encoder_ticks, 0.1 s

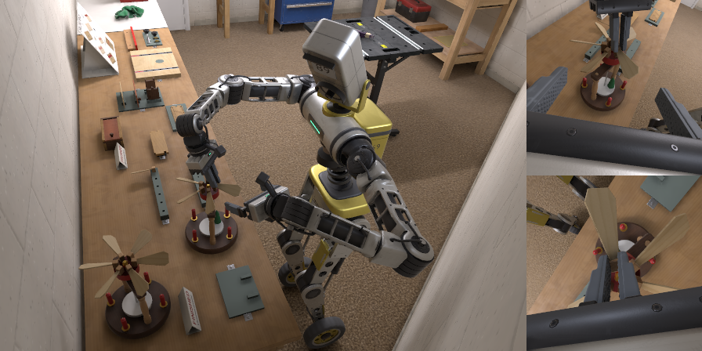R joints 99 1 -87 57 -65 98 -81, 458 56 261, -28 16 -95, 63 78 -5, 11. L joints 47 84 -31 117 133 -57 137, 404 217 337, 32 -82 -47, -93 -36 0, 110. Torso joints 465. Base. Camera 636 944 1101, -26 -70 -67, -95 31 5
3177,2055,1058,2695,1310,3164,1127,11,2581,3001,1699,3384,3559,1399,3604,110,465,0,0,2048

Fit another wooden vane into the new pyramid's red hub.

3164,2057,1061,2701,1298,3158,1129,0,2578,3002,1698,3384,3560,1402,3601,110,467,0,0,2048
